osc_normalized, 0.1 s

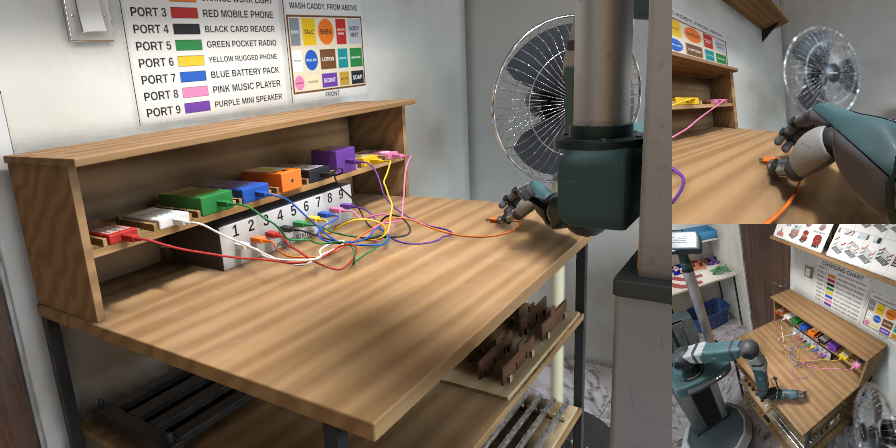R 436 484 804, 15 85 -51, 88 12 45, 22, tips 15 28 124, 24 65 125, 6 65 126. Base. Camera -702 6 1117, 75 61 -25, 61 -79 -8

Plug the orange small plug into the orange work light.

[0.002, 0.009, -0.011, 0.000, 0.000, 0.000, 0.66, -0.001, 0.031, 0.000, 0.000, -0.025, 0.006, 0.000, -0.025, 0.000, 0.000, 0.000, 0.000]
